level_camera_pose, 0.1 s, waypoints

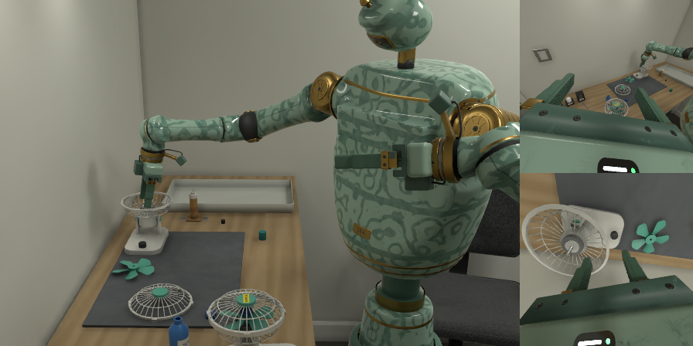R -331 611 1606, -19 98 -1, 35 5 -94, 54. L 154 272 882, -86 17 49, 52 24 82, 110. Camera 1579, 0 31 95, 100 0 0
R417653651481598499535505406054 L539568470414517549552524582110

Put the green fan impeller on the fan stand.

R416654648477597498557511419054 L539568470413517547550524583110
